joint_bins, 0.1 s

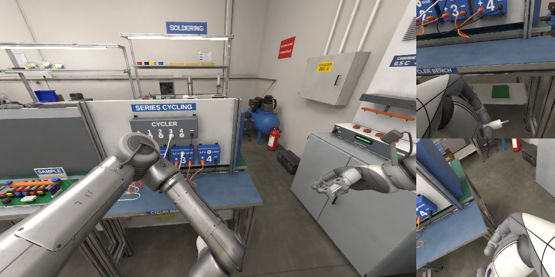R joints 87 126 -95 127 -55 42 -121, 415 -345 1030, 5 82 -58, 77 -40 -50, 10, tips 17 32 122, 18 70 124, 7 47 80, -11 44 72. L joints 97 12 -107 120 -140 87 -6, 430 -73 742, 17 -39 -90, -91 -41 1, 1, tips 17 -35 122, 19 -56 124, 7 -49 67, -11 -47 60. Torso joints 610. Base. Camera 145 -10 1341, 90 -7 -44, -8 -100 0

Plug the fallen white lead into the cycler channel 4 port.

128 128 128 128 128 128 128 25 128 128 128 128 128 128 128 128 128 128 128 128 133 131 137 131 141 136 131 0 128 126 127 129 130 126 128 128 128 128 128 128 128 128 128 128
